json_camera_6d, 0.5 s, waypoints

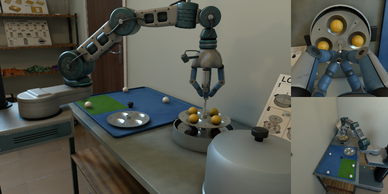R 223 -17 869, 4 96 29, 33 -29 90, 12, tips 0 -16 156, 15 0 157, 0 15 157, -16 0 157. Base. Camera 1243, 1 -96 -29
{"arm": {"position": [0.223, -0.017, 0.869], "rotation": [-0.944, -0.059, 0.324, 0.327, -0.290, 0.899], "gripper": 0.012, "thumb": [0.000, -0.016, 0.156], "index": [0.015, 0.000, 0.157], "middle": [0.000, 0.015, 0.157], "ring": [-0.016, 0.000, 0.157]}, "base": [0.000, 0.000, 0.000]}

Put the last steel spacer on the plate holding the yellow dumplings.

{"arm": {"position": [0.223, -0.012, 0.870], "rotation": [-0.945, -0.070, 0.320, 0.327, -0.287, 0.901], "gripper": 0.000, "thumb": [0.000, -0.007, 0.151], "index": [-0.003, 0.000, 0.148], "middle": [0.000, -0.001, 0.148], "ring": [0.000, 0.000, 0.148]}, "base": [0.000, 0.000, 0.000]}
